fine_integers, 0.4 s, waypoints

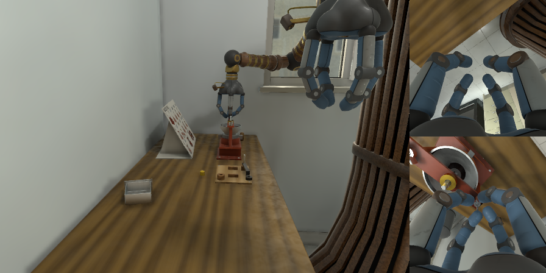R 446 -473 191, 0 0 -100, -23 -97 0, 20, tips 0 -22 177, 23 -9 177, 9 18 174, -10 9 170. L 414 416 368, 0 0 -100, 0 -100 0, 36, tips 0 28 179, 27 0 179, 0 -27 179, -27 0 179. Base. Camera 702 893 420, -9 -97 -24, -100 9 0
44650,-47334,19064,-31181,3582,-64,2019,0,-2224,17725,2266,-937,17709,914,1755,17444,-969,950,16984,41372,41622,36760,31406,6,-48,3564,0,2791,17890,2734,0,17871,-1,-2733,17872,-2732,0,17872,0,0,0

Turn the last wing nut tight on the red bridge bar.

44419,-47272,19619,-31050,-4805,-44,4424,0,-3171,17852,3292,3,17882,-46,3203,17842,-3516,-84,17970,41303,41651,36747,31404,4,-25,3534,0,2732,17925,2730,0,17930,-1,-2728,17931,-2728,0,17931,-30,32,7
